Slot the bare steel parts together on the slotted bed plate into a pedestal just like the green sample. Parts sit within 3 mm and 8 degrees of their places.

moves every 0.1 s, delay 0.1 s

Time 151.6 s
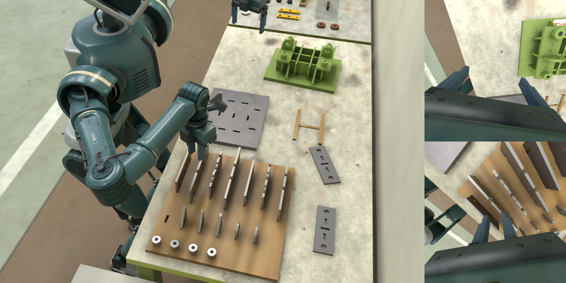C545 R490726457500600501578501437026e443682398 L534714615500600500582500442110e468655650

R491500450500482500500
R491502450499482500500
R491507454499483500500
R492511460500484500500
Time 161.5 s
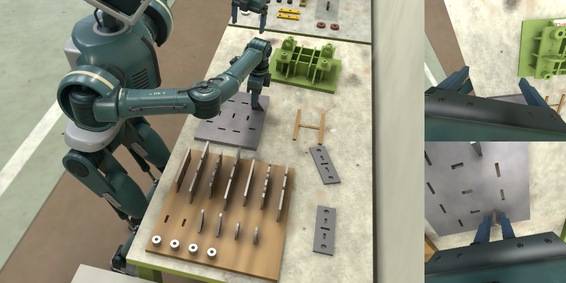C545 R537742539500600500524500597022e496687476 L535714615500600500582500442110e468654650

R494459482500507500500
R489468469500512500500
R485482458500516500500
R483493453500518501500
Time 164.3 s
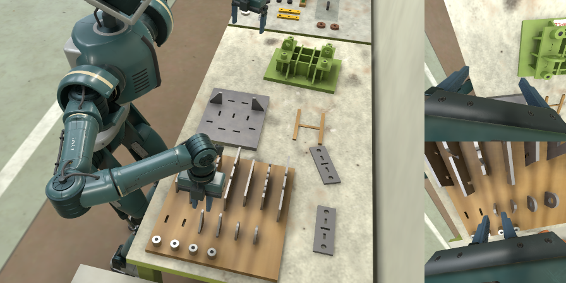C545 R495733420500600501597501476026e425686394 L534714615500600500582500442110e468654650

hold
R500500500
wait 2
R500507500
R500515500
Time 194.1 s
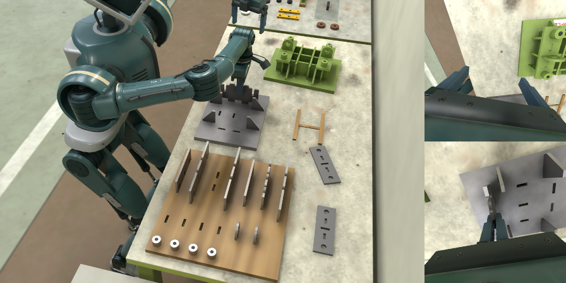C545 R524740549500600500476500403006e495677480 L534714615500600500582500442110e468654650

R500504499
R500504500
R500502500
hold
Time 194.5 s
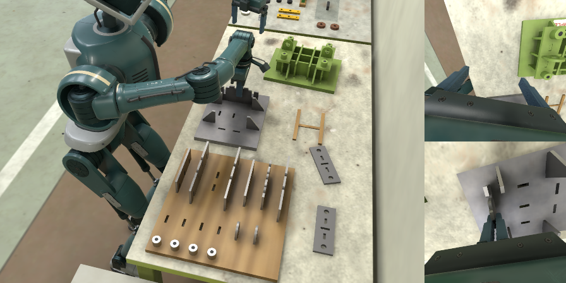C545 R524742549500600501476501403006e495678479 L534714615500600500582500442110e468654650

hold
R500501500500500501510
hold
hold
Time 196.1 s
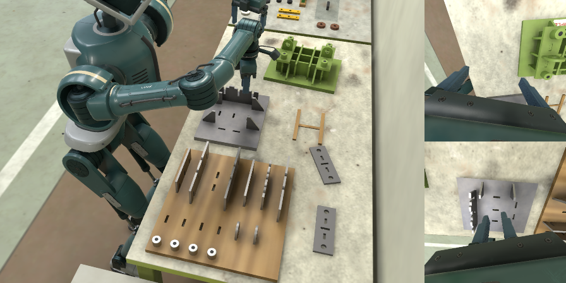C545 R528721527500600501509501400026e493668460 L534714615500600500582500442110e468654650

R506501460500482500500
R506500460500482500500
R506500460499482500500
R506501460499482500500
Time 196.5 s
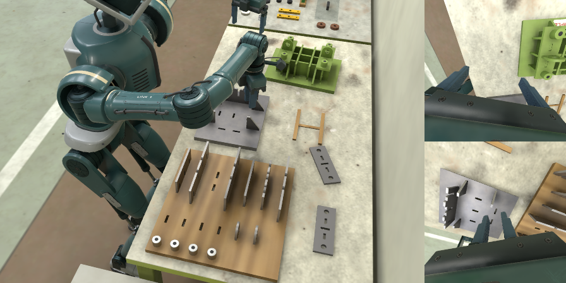C545 R530721512500600502533502405026e490670446 L534714615500600500582500442110e468655650

R506501461500482500500
R506500460500482500500
R507500460500482500500
R506501460499482500500
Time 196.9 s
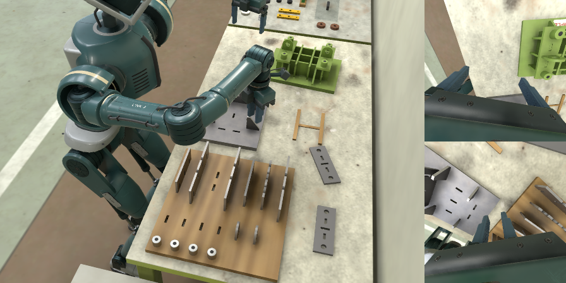C545 R533721493500600502560501420026e485672434 L534714615500600500582500442110e468655650

R506501460499482500500
R506500460500482500500
R507500460500482500500
R506501460500481500500
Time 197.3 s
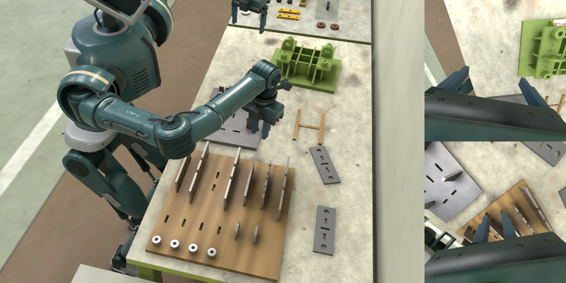C545 R536721475500600501579501439026e480674425 L534714615500600500582500442110e468654650

R506501461500482500500
R506504462500482500500
R506509464499483500500
R505514471499487500500
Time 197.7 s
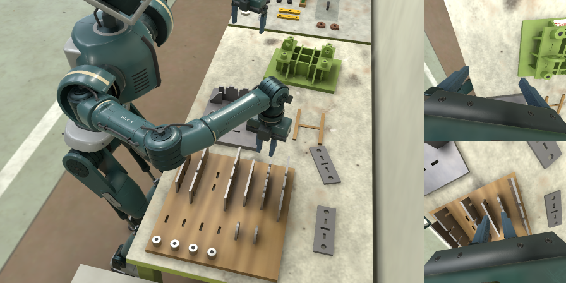C545 R539722458500600502593501463026e475676419 L534714615500600500582500442110e468654650

R503517482500492500500
R501515491500496500500
R500509497
R500503500
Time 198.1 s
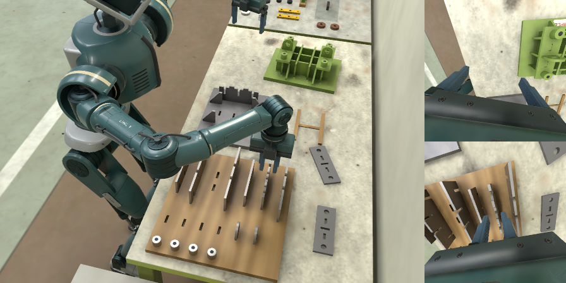C545 R541729449500600501597501476026e473680416 L534714615500600500582500442110e468654650

hold
hold
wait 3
R501508500500500499500
R502517500
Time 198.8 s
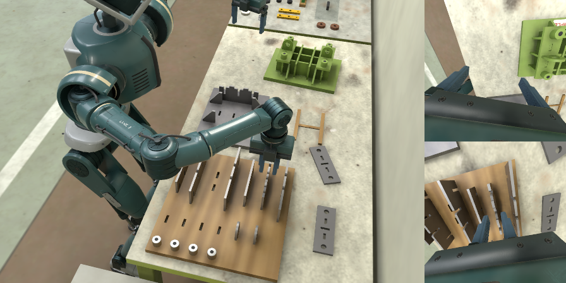C545 R541730449500600501597501476026e473680416 L534714615500600500582500442110e468654650

R501524500e501505500
R500525500e501506500
R500520500e501507500
R500514500e501507500
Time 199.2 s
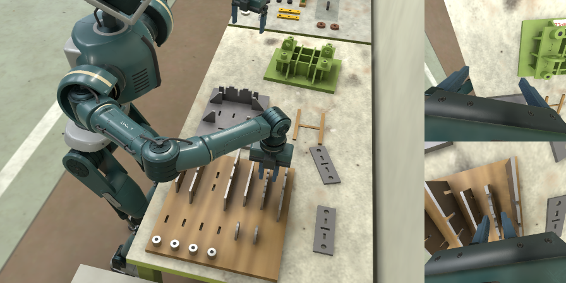C545 R541737449500600501597500476026e473683416 L535714615500600500582500442110e468654650

R500507500
hold
hold
R500500500500500500474
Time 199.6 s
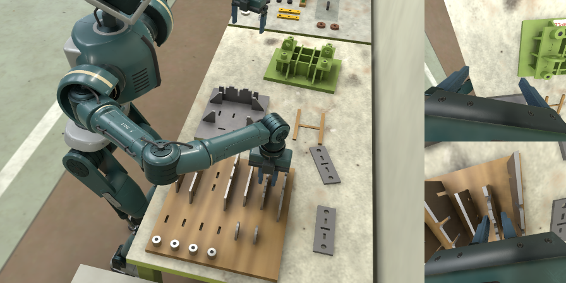C545 R541742449500600501597500476026e473685416 L534714615500600500582500442110e468654650

hold
hold
hold
hold
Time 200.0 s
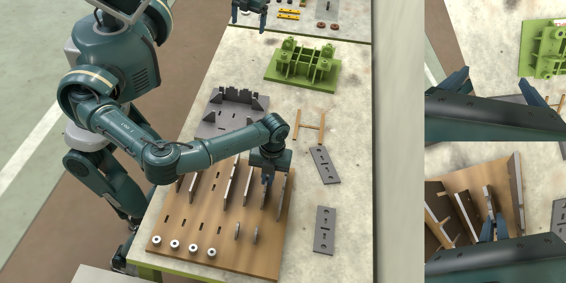C545 R541742449500600501597500476006e473685416 L534714615500600500582500442110e468654650

hold
R500498500
R500491500
R500481501
R499467505500503500500
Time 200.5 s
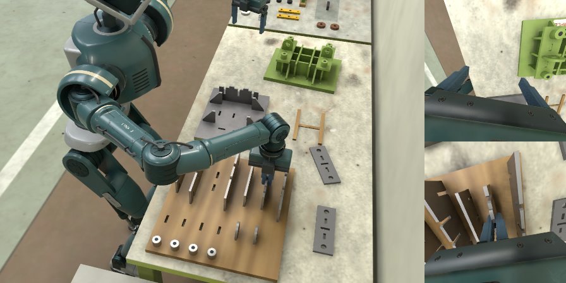C545 R541741449500600501597500476006e473684416 L535714615500600500582500442110e468654650

R497457510500507500500
R493461517500512500500
R490471523500516500500
R490481526500517500500
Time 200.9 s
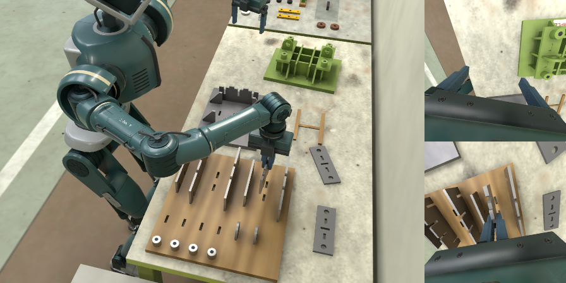C545 R539726453500600501594500466006e473678417 L535714615500600500582500442110e468654650

R490487527500518500500
R489492526500518500500
R490494525500518500500
R490495526500519500500
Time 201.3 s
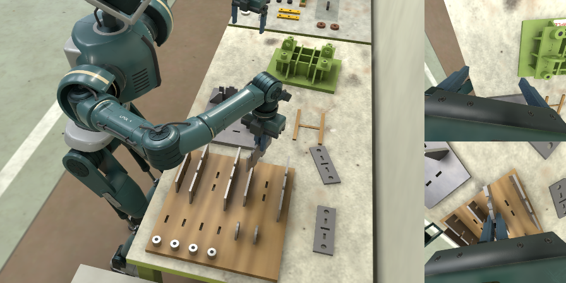C545 R535721465501600501582500442006e474674419 L535714615500600500582500442110e468654650

R490497526500519500500
R490498526500518500500
R490498526500518500500
R490499525501518500500
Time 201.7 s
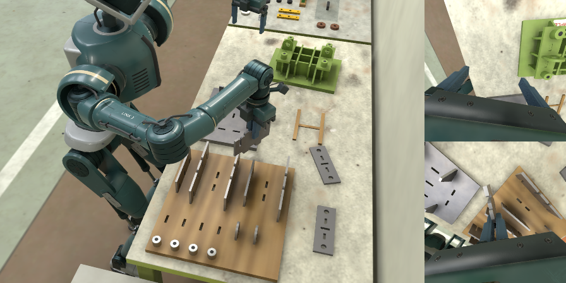C545 R530720476501600501563500422006e477673422 L535714615500600500582500442110e468654650

R489499525501518500500
R489499526500518501500
R490500526500518501500e507491513
R490502526500518500500e507493513
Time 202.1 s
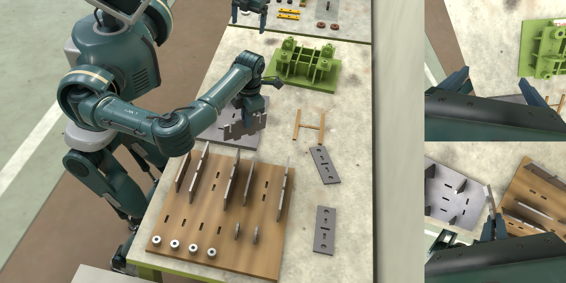C545 R526720487500600501539501408006e480671427 L534714615500600500582500442110e468654650

R490502526500518500500e507496512
R490503526500518500500e508497514
R490505525500519500500e507497513
R490508525500519500500
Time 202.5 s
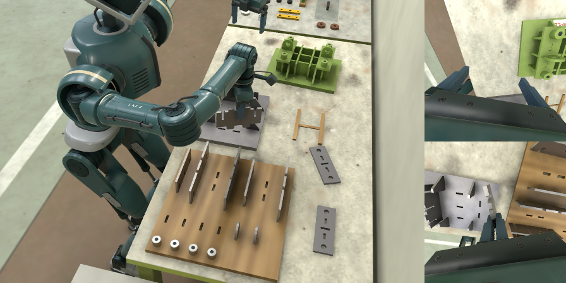C545 R521721498500600501513501401006e483669433 L535714615500600500582500442110e468654650

R490511525501518500500
R490518524501516500500
R492523521500514500500
R495523513500510500500
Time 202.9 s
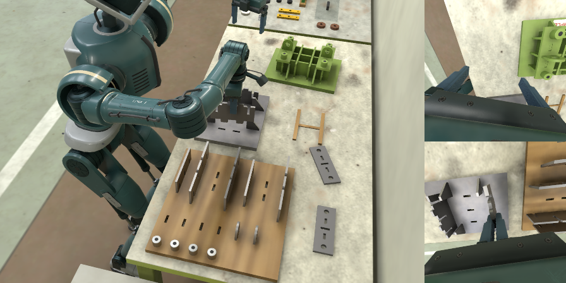C545 R517727509501600501486501401006e487670439 L534714615500600500582500442110e468654650

R498520506
R499512501
R499504500500500500500
R500500500
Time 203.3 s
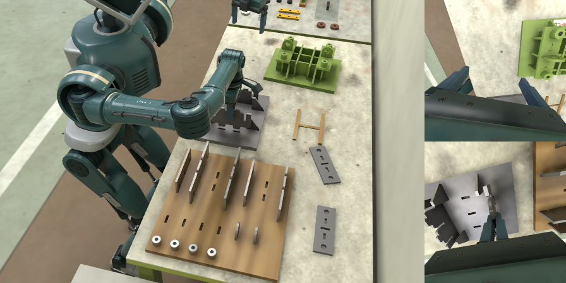C545 R516736512501600501477501403006e489673442 L535714615500600500582500442110e468654650

hold
hold
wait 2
R499500500
R499502499500500501500
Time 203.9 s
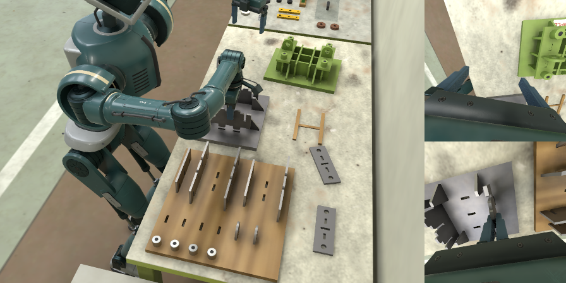C545 R516736513501600501477501403006e489673442 L535714615500600500582500442110e468654650

R500504499
R500504499
R500504499
R500504499
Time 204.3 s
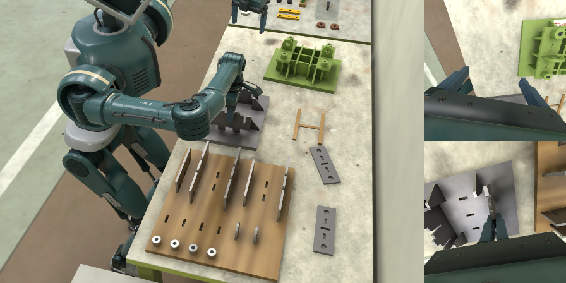C545 R515738512500600501477501403006e489675442 L535714615500600500582500442110e468654650

R500503501
R500502502
R501502503500500501500
R501502504
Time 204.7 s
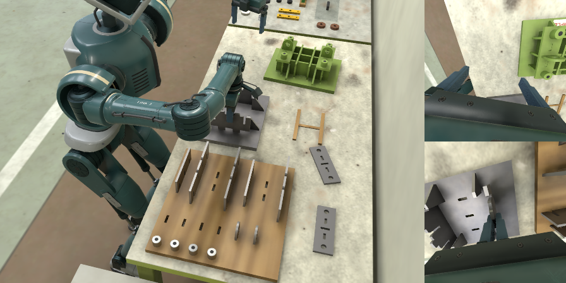C545 R515739512500600500476500403006e489675442 L534714615500600500582500442110e468654650

R500501502
R499502500
R499503499
R500503499
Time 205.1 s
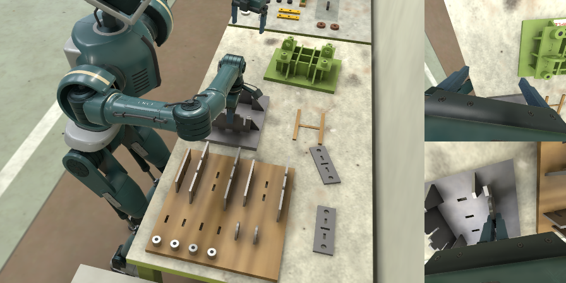C545 R516741513499600500476500403006e490676443 L534714615500600500582500442110e468654650

R500504500
R500504500
hold
hold
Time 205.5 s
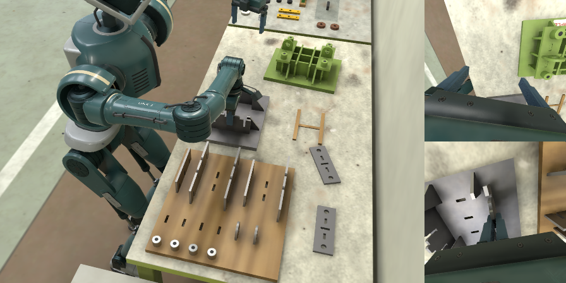C545 R516742512500600501476500403006e490677442 L534714615500600500582500442110e468654650

R500499500500500500500
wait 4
R500500500500500500510
hold
hold
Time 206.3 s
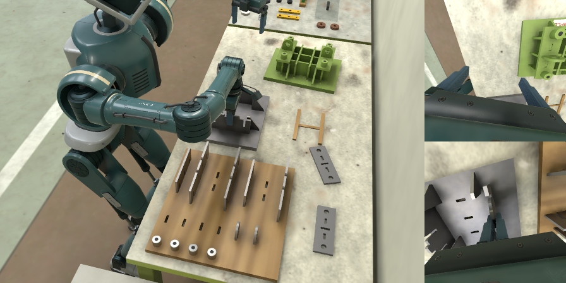C545 R516742512500600500476500403006e490677442 L534714615500600500582500442110e468654650

hold
R500494500500500501506
R500480500
R498466497500498500504
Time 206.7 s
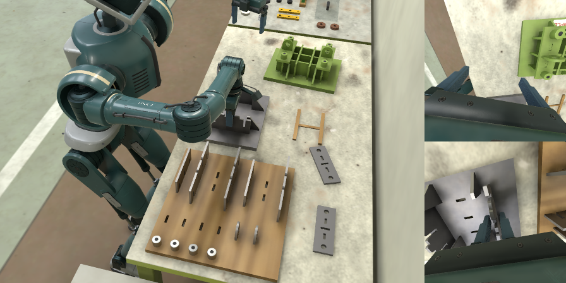C545 R516742512500600500476500403020e490676442 L534714615500600500582500442110e468654650

R496458491500492500500
R493460485500487500500
R491472481500483500500
R490484479500481500500
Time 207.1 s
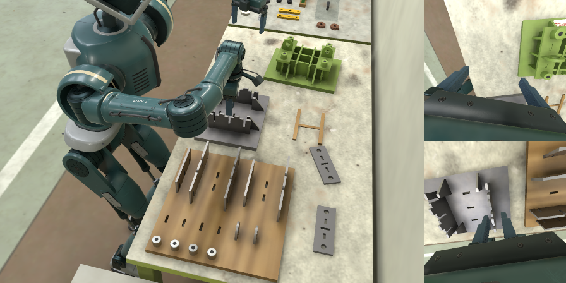C545 R514725509500600501487501401026e486669438 L534714615500600500582500442110e468654650

R490493478500481501500
R490497478500481501500
R490499479500481500500
R490500479500481500500
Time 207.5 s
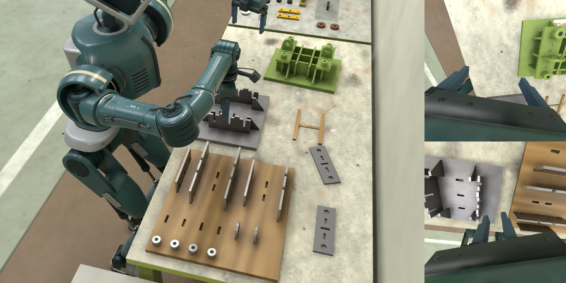C545 R510720500499600501516501401026e481668429 L534714615500600500582500442110e468654650

R490501478500481500500
R490501478500481500500
R489500478500481500500
R489500479500481500500
